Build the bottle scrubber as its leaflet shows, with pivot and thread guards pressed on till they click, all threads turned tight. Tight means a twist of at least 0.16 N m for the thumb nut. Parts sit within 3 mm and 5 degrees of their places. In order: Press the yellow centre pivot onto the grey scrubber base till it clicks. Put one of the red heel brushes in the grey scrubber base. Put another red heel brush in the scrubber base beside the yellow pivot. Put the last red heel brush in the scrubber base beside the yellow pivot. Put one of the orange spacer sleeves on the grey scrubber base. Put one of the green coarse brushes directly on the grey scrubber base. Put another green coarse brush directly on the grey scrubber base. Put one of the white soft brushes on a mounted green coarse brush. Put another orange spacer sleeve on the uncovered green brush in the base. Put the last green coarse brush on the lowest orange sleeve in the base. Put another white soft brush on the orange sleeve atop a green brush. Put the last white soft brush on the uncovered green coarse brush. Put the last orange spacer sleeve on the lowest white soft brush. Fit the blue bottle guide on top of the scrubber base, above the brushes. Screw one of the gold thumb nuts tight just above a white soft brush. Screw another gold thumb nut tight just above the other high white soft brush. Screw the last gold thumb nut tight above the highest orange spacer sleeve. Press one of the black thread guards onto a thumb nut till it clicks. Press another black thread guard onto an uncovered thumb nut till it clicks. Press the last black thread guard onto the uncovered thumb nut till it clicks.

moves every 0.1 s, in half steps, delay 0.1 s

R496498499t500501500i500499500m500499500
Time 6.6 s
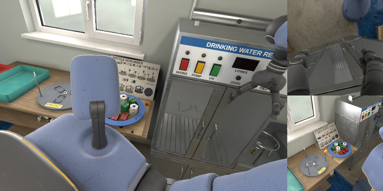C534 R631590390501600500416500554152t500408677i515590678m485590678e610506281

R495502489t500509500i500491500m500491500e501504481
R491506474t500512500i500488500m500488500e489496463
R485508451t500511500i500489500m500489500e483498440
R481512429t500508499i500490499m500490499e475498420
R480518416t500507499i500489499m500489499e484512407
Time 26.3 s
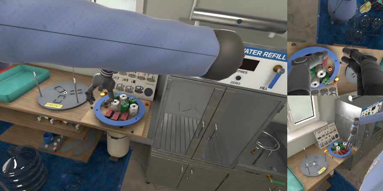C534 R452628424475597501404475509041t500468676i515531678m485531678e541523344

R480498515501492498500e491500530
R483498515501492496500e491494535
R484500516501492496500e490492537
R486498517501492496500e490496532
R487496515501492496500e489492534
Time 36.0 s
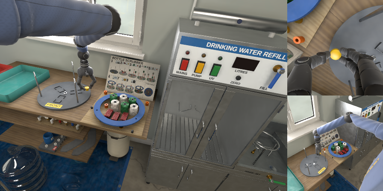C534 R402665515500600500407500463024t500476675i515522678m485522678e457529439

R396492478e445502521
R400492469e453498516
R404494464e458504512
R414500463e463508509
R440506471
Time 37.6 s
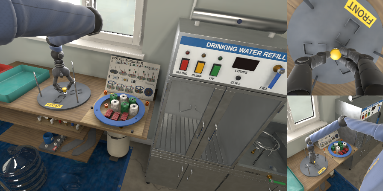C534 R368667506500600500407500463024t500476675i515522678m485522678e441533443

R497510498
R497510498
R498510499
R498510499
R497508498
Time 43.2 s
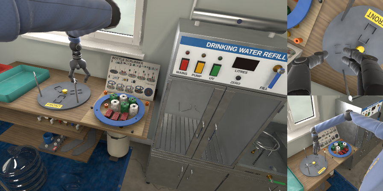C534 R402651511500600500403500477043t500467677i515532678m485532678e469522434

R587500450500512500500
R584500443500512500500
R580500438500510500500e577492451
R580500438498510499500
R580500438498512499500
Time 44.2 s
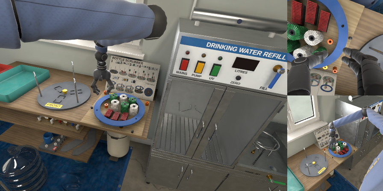C534 R450652479500600500400500500043t500466677i515532678m485532678e511520401

R582498440500510500500
R580500438499512502500
R580500438499512502500
R580508438498512499500
R579514440498512499500
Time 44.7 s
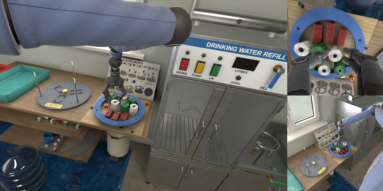C534 R473652463500600501401499511043t500466677i515532678m485532678e527519380

R571526445500510500500e533502438
R560544454500508500500e521504459
R539550468
R517542485501502498500
R503524495
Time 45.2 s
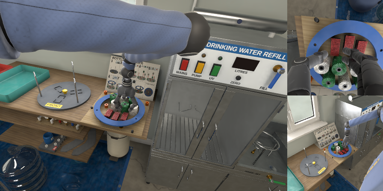C534 R489662451500600500402500518043t500466677i515532678m485532678e532521370

hold
R498502496500500500500
R499500497
hold
hold
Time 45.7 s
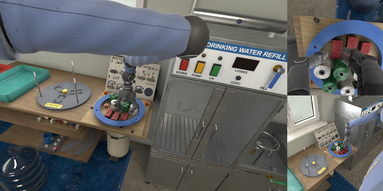C534 R489664451500600500402500519043t500466677i515532678m485532678e532521370

hold
R498498499
hold
R498500499
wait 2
R498514496
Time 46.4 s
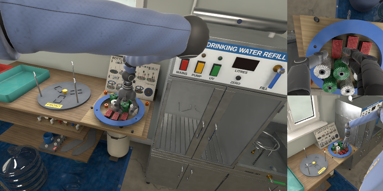C534 R489664451500600500402500519043t500466677i515532678m485532678e532521370

R496528495
R496534495
R497532498
R502524497
R504512498
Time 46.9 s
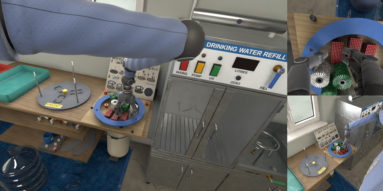C534 R489672450500600500402500519043t500466677i515532678m485532678e531525372

R502508497
R502508497
R504508498
R502506497
hold
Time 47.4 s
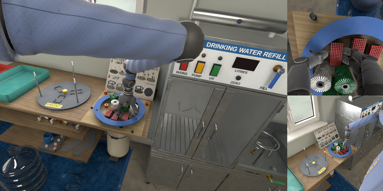C534 R491674450500600500402500519043t500466677i515532678m485532678e531526372

hold
Rt500504500i500496500m500496500
Rt500505500i500495500m500495500
hold
R498500499t500505500i500495500m500495500
Rt500501500i500500501m500500501
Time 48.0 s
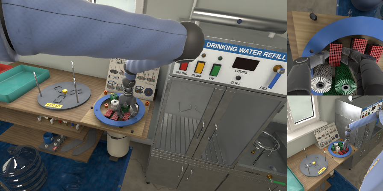C534 R491674450500600500402500519034t500471677i515528678m485528678e531526372

Rt500505498i500496499m500496499
Rt500510496i500492497m500492497
Rt500515495i500488496m500488496
Ri500489497
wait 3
R498478499
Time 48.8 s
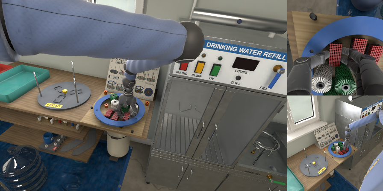C534 R491674450500600500402500519032t500473676i515527678m485527678e531526372

R498452499
R492426497e510466485
R481410497
R455416496
R430434493
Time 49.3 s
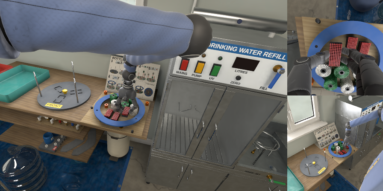C534 R488657450500600501402500519032t500473676i515527678m485527678e533518367

R408458493498498499500
R397482491e476496549
R395498491
R395506491499498502500
R394512489
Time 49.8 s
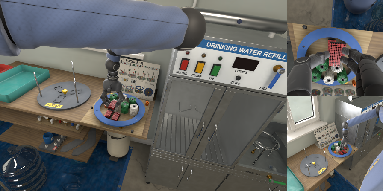C534 R462650448500600500402500518032t500473676i515527678m485527678e527519379

R395510491500498500500e460514562
R393510490e455510566
R395510491e451516566
R397512495499498502500e449516565
R398512501
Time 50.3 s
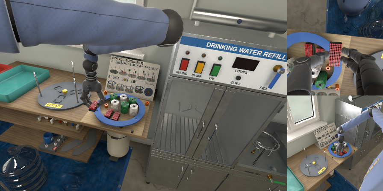C534 R433653446501600500401501516032t500473676i515527678m485527678e514523398

R398510511
R397512520500498500500
R402514530e424516569
R404514541502498501500e422514565
R410514550502498501500e420514562
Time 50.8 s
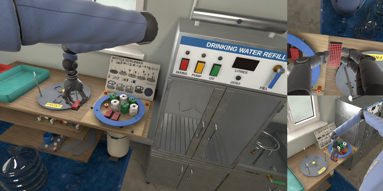C534 R405656452500600499401500515032t500473676i515527678m485527678e493528418

R416514557
R419512563502498501500
R421514567
R422516565
R423516564502498501500e413512543
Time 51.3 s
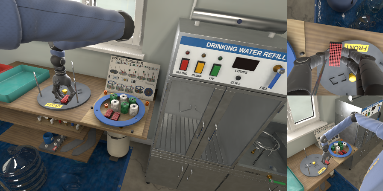C534 R383660470500600499401500513032t500473676i515527678m485527678e470533432

R425516565e413508540
R431516559503498499500
R451518540
R473516523
R490510508
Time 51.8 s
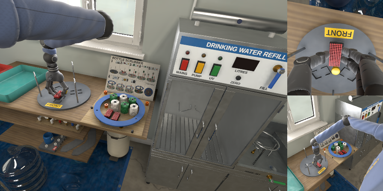C534 R366665485500600499401500512032t500473676i515527678m485527678e451536440

hold
R498500499
R498500499
hold
R499504497498500496500
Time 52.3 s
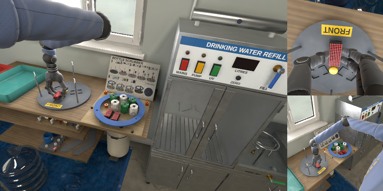C534 R365666486500600500401500512032t500473676i515527678m485527678e451536440

R498510496494500494500
R495512497493500493500
R497510498492500490500
R496508499495500489500
R496510499
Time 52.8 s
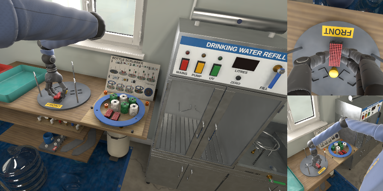C534 R365669486507600494401508512032t500473676i515527678m485527678e442537442

R497510498
R499506502
R499502504
R499502502506500499500
R497502498508500498500
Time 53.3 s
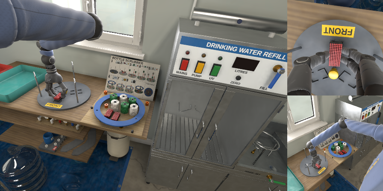C534 R365670486508600495401509512032t500473676i515527678m485527678e441538442

R496502499
R493502500503500502500
R497504498503500509500
R504504498503500517500
R504506498
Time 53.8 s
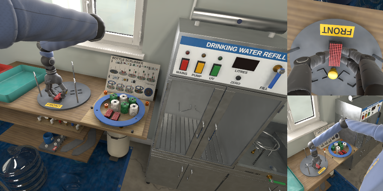C534 R365671486502600499401502512031t500473676i515527678m485526678e447539440

R502508497501500506500
hold
hold
R498502499
hold
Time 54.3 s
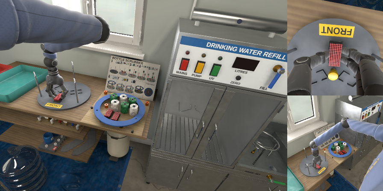C534 R365672486500600499401500512031t500473676i515527678m485526678e450540439

Rt500510498i500491498m500492498
Rt500503499i500497499m500497499
Rt500499500i500501500m500501500
Rt500498500i500502500m500502500
Rt500497500i500503500m500503500
Rt500496500i500504500m500504500
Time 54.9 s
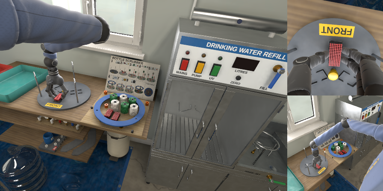C534 R365672486500600499401500512036t500470676i515529678m485529678e450540439

Rt500494500i500505500m500506500
hold
hold
hold
R499496497
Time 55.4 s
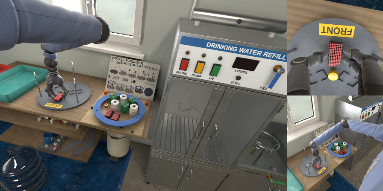C534 R365672486500600499401500512048t500464676i515534678m485534678e450540439

R499478497
R498456496t500502500i500498500m500498500e507470504
R497438483t500503500i500497500e511460505
R499432466t500502500i500498500
R518460442498502499500t500504499i500497499m500497499
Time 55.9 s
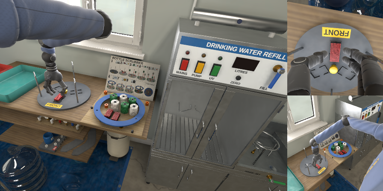C534 R365660482499600500401499512044t500466676i515532678m485533678e454533439

R542490427t500500501i500501500m500499500
R568508435498502499500t500499500i500501500
R589506454500502500500t500499501e589492459
R598504465500502500500e588486456
R600502471e586488452
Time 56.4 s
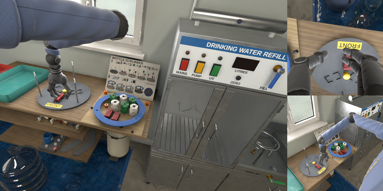C534 R385659467500600500401500514043t500467677i515532678m485532678e475531430

R601502472498502499500e584492448
R602502475e580492446
R600502474500502500500e577488443
R602502475e579488437
R600502474500502500500e571490437
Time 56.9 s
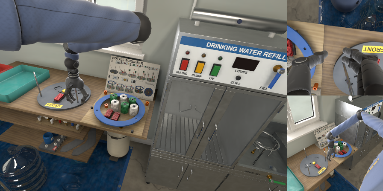C534 R414659460500600500401500516043t500467677i515532678m485532678e498528413

R600502474e567488437
R599502475500502500500e564490434
R599502475e564488430
R602500475500502500500e560486429
R602500475
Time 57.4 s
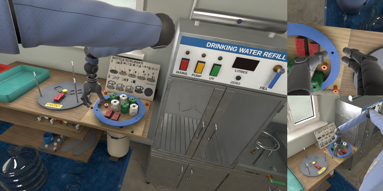C534 R442660454499600500402499517043t500467677i515532678m485532678e517524394

R600502474499502497500
R599504475499504497500
R595508477e543488433
R588512477500502500500e535488441
R560514483
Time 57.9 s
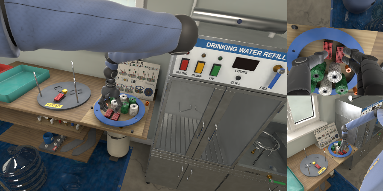C534 R469661447500600500402500520043t500467677i515532678m485532678e529522376

R531516490
R512512496
hold
hold
hold
R495514497
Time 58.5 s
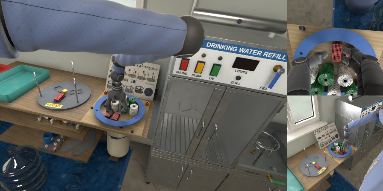C534 R474664446500600500402500520043t500467677i515532678m485532678e530522373

R495528497500498500500
R497534498
R497532498
R499522497
R502512497
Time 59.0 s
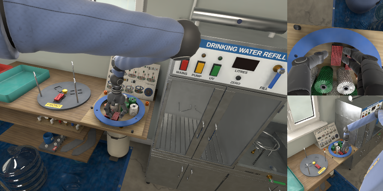C534 R474671446500600499402500519043t500467677i515532678m485532678e529526376

R504508498
R505508496
R502508497
R502506497
R499504497
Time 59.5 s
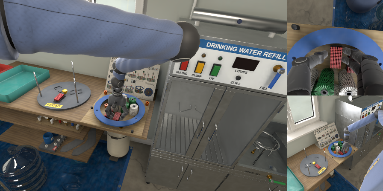C534 R475674446500600499402500519043t500467677i515532678m485532678e529527375

hold
R498500499
Rt500505499i500496500m500496500
Rt500506499
Ri500495500m500496500
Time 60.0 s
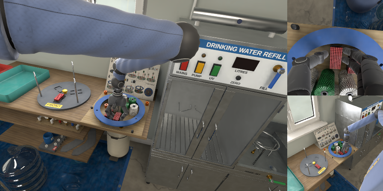C534 R475674446500600500402500519037t500470676i515530678m485530678e529527375

Rt500505500i500496500m500496500
Rt500499500i500499500m500499500
Rt500504499i500497499m500497499
Rt500510497i500493498m500493498
Rt500515495i500490497m500490497
Ri500490497m500490497
Rt500514496i500488497m500488497
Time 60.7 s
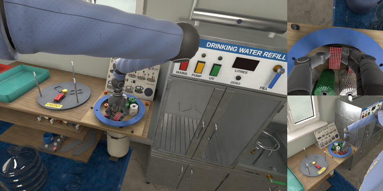C534 R475674446500600500402500519031t500474676i515528678m485528678e529527375

Rt500513496
hold
Ri500489497m500489497
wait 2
R498478499
R496454499
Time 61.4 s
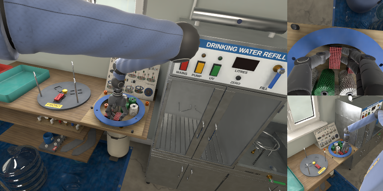C534 R475672446500600500402500519031t500474676i515527678m485527678e529526374

R488430507501504498500e510470490
R480414518501506498500e503462502
R463418533500510500500
R446436548497516501500
R432458561498520499500
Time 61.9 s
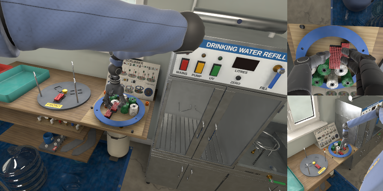C534 R467652453500600500404500527031t500474676i515527678m485527678e528519378

R426480566498522499500
R424494567498524499500e444506583
R424500567500524500500e439508582
R424502567501522498500e438512577
R424504567501522498500e436516573
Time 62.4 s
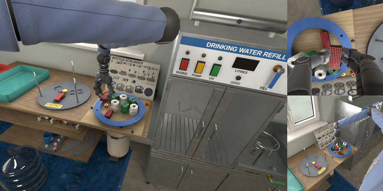C534 R447650472500600499412501548031t500474676i515527678m485527678e513521400

R422502568503522499500e437510568
R424502567503522499500
R424502567500524500500
R422502568500524500500
R424504567503522499500
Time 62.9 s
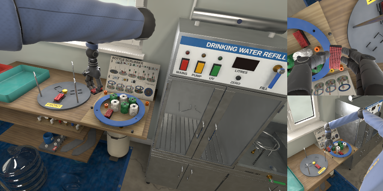C534 R426651491500600499425501566031t500474676i515527678m485527678e493525419

R424504567503522499500e422510554
R423504564503524499500
R420504564503524499500
R419506559501524498500
R415506551501524498500
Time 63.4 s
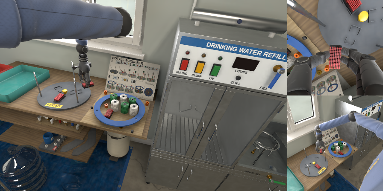C534 R405652510500600499442501582031t500474676i515527678m485527678e469530433

R408512529503524499500
R406520507503524499500e434522523
R423540489503520499500e446532516
R445556482503514499500e461540507
R471554485502508501500e477534501
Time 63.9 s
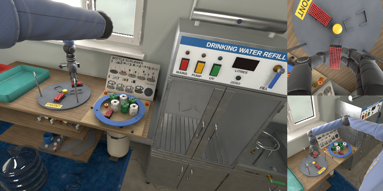C534 R383661512500600500460501592031t500474676i515527678m485527678e452538439

R489536495
R498518496
R498506496
hold
hold
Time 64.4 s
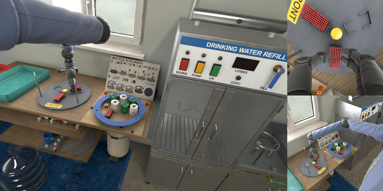C534 R382666512500600500461500592031t500474676i515527678m485527678e450541439

hold
hold
R499500497
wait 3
R499502497497502501500
R498506496493504500500
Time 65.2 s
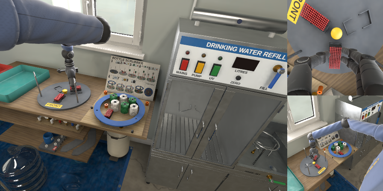C534 R382666512500600500461500592031t500474676i515527678m485527678e450541439

R498510496489504502500
R498510499487502501500e463500511
R499508502491500499500e465490512
R498508503e473490511
R500508500e488496504
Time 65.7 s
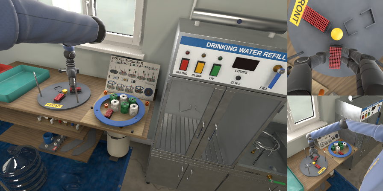C534 R382669512499600491463508592031t500474676i515527678m485527678e443540441

R504504498500500500500e496498502
R504502498
R498502499503500495500
R496504499503500492500
R496504502502500494500
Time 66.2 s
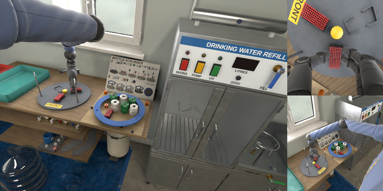C534 R383670512501600492463508592031t500474676i515527678m485527678e441540442

R496502502504500498500
R498504496512500503500
R500506493514500507500e559514477
R500506493509500504500
R499508494
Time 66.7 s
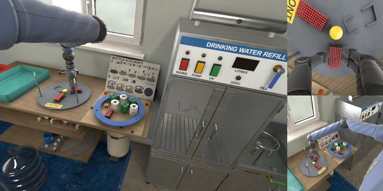C534 R383671512499600499463501593031t500473676i515527678m485527678e449542439

R497504498502500501500
hold
hold
Rt500513496i500491498m500491498
Rt500506498i500496499m500496499
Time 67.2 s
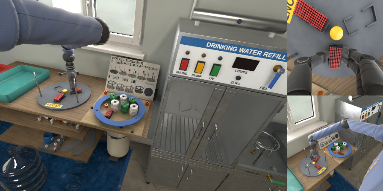C534 R383672512499600500463499593034t500472676i515528678m485528678e450542439

Rt500499500i500501500m500501500
Rt500498500i500502500m500502500
Rt500497500i500503500m500503500
Rt500496500i500504500m500504500
Rt500493500i500505500m500505500
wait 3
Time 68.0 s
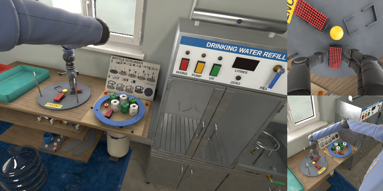C534 R383672512499600500463499593047t500464676i515534678m485534678e450542439

hold
R498486499
R498464499t500499500i500501500m500501500
R499434497
R501412498500498500500
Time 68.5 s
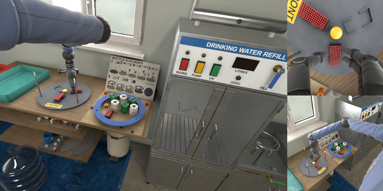C534 R383664512499600501463499593049t500464676i515535678m485535678e452538439

R529422507498490499500
R565454518498480499500
R587480503498472499500e549468485
R592494475498470499500e566474474
R587498453500468500500e585480461
